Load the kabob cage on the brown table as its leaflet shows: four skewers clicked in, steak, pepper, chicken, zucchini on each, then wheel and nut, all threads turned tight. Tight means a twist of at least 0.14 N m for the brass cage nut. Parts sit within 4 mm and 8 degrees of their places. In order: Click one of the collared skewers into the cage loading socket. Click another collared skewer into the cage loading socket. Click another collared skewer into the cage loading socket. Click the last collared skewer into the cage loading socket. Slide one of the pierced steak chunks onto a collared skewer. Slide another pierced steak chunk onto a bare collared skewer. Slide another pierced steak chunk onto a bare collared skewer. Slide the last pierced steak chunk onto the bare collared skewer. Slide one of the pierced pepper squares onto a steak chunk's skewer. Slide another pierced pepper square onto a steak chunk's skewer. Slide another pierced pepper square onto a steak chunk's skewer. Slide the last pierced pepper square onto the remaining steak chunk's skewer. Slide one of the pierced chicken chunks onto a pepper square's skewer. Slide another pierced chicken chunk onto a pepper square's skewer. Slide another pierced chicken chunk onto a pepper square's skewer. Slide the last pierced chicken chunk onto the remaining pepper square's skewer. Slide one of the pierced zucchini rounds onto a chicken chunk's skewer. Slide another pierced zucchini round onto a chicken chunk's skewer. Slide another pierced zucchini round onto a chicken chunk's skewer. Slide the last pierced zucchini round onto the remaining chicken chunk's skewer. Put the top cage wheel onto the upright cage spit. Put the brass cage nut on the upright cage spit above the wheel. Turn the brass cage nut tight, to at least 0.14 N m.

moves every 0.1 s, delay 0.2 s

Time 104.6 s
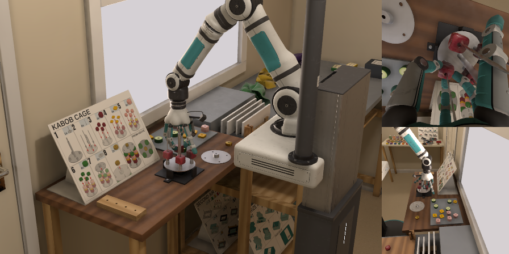C523 R491736754501599490403499474029t500478647i604466637m514518647r487518647l392465634e546595727

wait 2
R501499500499500500500t500502499i503499498m499499499r502499499
R501499500498500500500t500501500i501500499m500499500r501500500
Rt500499500i499500500m500501500r500501500
R502499501499500501500i499500501r499501500
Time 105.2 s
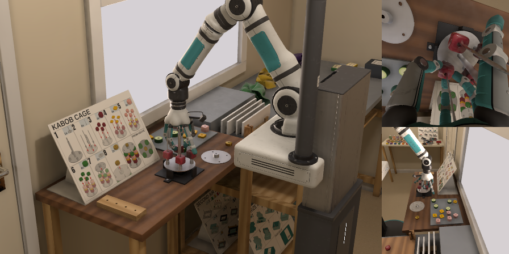C523 R491736754501599489403498474029t500478647i605466636m514518647r487518647l392465634e546595727

Rt500499500i497501502m500501500
R501497500t500499500m501501500r499501500
R501485500t500497500i499500501m502502500r498502500
R501471500i502499499r498503500l499500499
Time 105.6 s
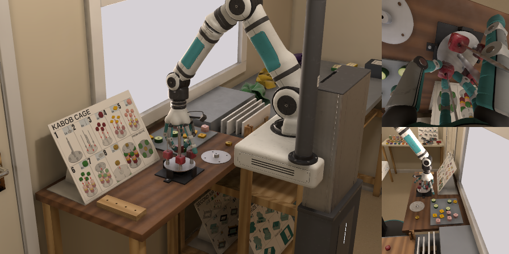C523 R491736754501599487403497474032t500476647i602467638m514520647r486519647l392465634e546595727

R502461500i507498494l497499497
R501457500i507498494r499501500l496499496
R501459504i504499496l496499497
R500465512500499500500i504499496
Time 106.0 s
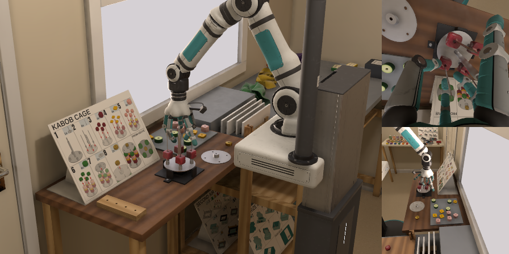C523 R491723754500599488403497474037t500473647i605466636m516521647r484521647l393465634e555589722

R500482530501497500500l496499496
R501500546502495500500l497499497
R503511553503494500500
R507514553503494501500
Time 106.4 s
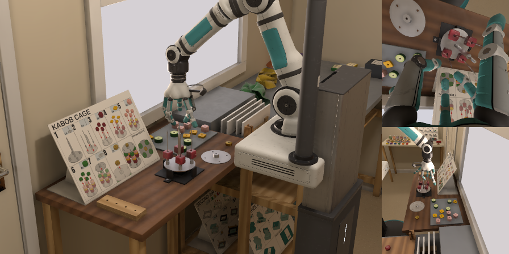C523 R491712763500599489404497471037t500473647i605466636m516521647r484521647l389464631e556589724

R512515550503494501500
R516515549503494501500
R520517548504494501500
R523519546504495501500
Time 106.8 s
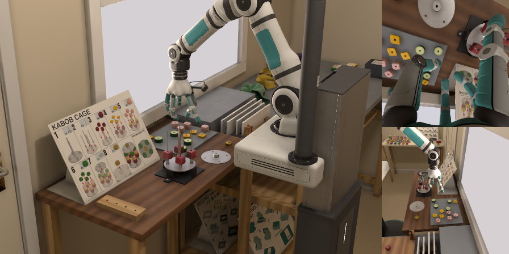C523 R494718786501600492407498462037t500473647i605466636m516521647r484521647l388464629e553595736

R526521542503495500500
R529523539503494500500
R530525535503495500500
R529527530503496500500
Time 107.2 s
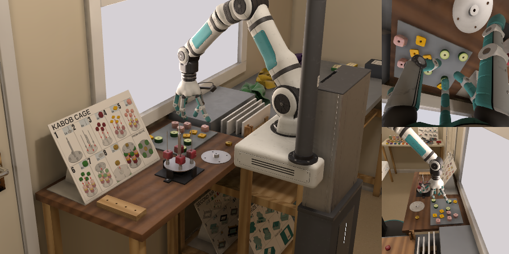C523 R504727806500600496411499455037t500473647i605466636m516521647r484521647l387464629e553601747

R521525520503497500500
R512520510
R505511503
hold
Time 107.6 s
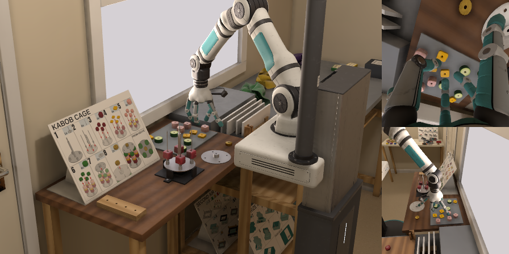C523 R514738817500600499414500450038t500473647i605466636m516521647r484521647l387464629e554607755

hold
hold
R501509499t500499500m500501500r499501500
R501519500t500497500m502503500r498503500
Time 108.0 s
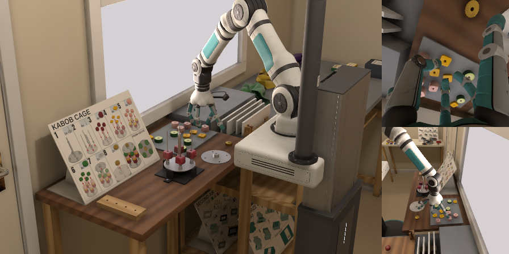C523 R515740818500600500414500450038t500473647i605466636m516521647r484521647l387464629e554607755

R501523500t500497500
R501520500
R501517499
R501514499
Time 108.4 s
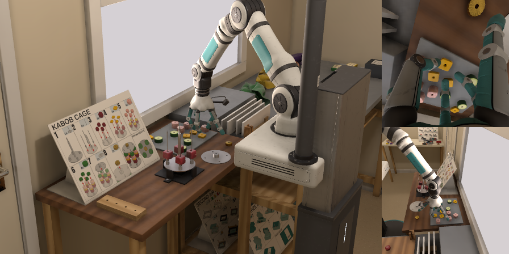C523 R515748818501600500414500450043t500471647i605466636m518524647r483524647l387464629e552612759

R501508499
hold
hold
Rt500502500i508497493m498498500r501499500
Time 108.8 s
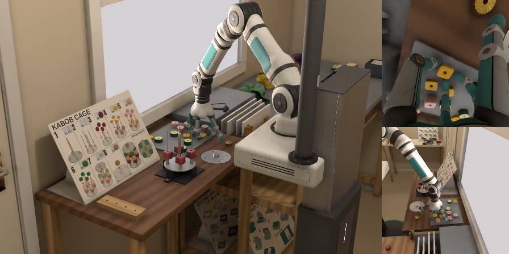C523 R515753818500600500414500450044t500470647i605466636m518524647r482524647l387464629e551614761

Rt500506500m496496500r503496500
Rm496495500
Rt500506500i503499497m497495500r503496500
Rt500505500m497495500r503496500
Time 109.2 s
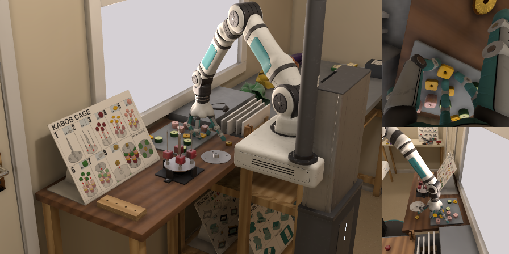C523 R515753818500600500414500450036t500475647i612464630m515521647r484521647l387464629e551614761

Rt500505500m497495500r503496500
Rt500502499m499499499r501499499
Rt500504498i498501502m498497498r502498498l502500502
R500498500i496502504l505501504
R500486500t500503498i495502505
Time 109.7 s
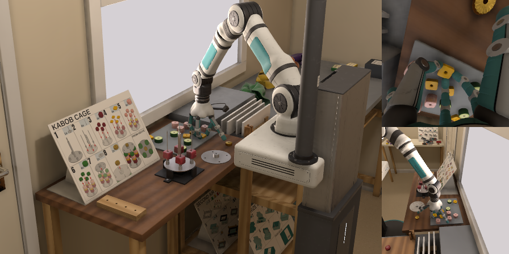C523 R515753818500600500414500450030t500478647i613463629m513518647r486519647l387464629e551614761

R500472498l504501503
R499461493i498500501l504501503
R497456486
R492457477500502500500
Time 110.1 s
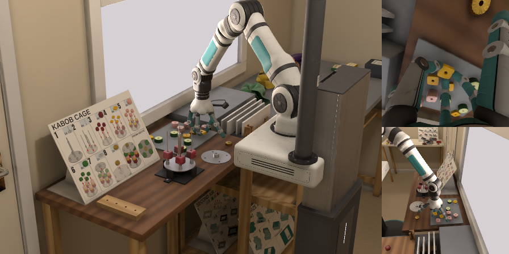C523 R515745817500600500413500450030t500478647i608465634m513518647r486519647l393465634e553608756

R488462467500503500500
R486467461499503500500
R485471458499503500500
R485474457499503500500
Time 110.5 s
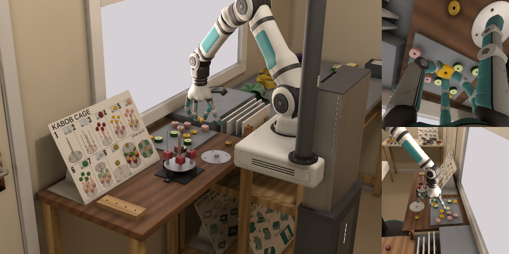C523 R510728806500600501412500452030t500478647i603466637m513518647r486519646l395466636e556597742

R485477456499503500500
R484479455499504500500
R484480454500504500500
R484481453500503500500
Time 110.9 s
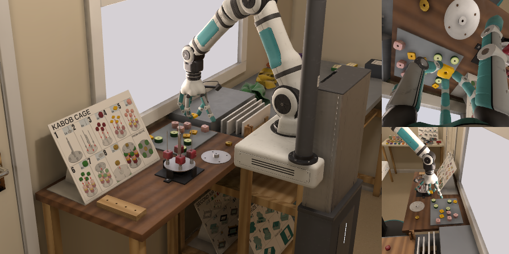C523 R503717787500600500410500457030t500478647i603466637m513518647r486519646l395466636e559589729

R484483453499503500500
R484484455499503500500
R485486458499503501500
R489490467499503501500
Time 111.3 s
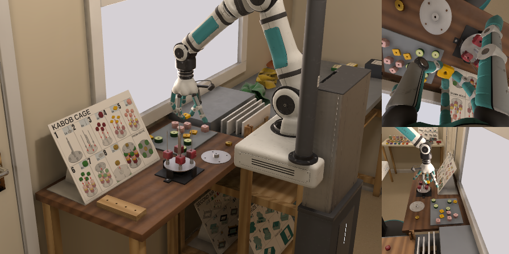C523 R496709766501600501408501462030t500478647i603466637m513518647r486519646l395466636e563585718

R493493478499502500500
R497496490
hold
hold
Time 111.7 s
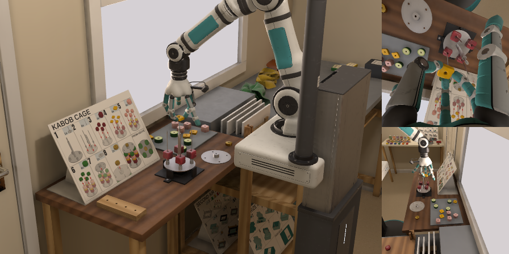C523 R491705753500600501406501465030t500478647i603466637m513518647r486519646l395466636e565584714

hold
hold
hold
hold
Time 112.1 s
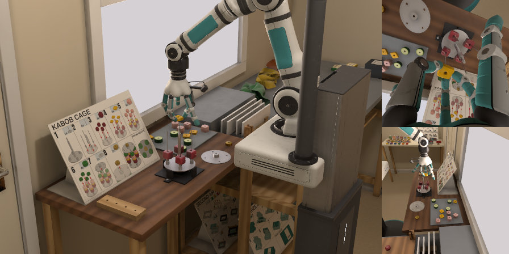C523 R491705753500600500406500465030t500478647i603466637m513518647r486519646l395466636e565584714

hold
R503506501500502500500
R504513501500503500500
R503515501
R502514500
R501517500
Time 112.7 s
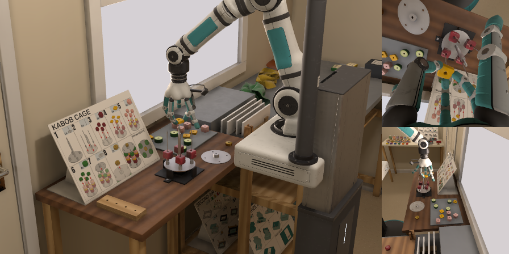C523 R492710754501600500405501468030t500478647i603466637m513518647r486519646l395466636e562585715

R501524500
R502533500
R502538500
R501533500
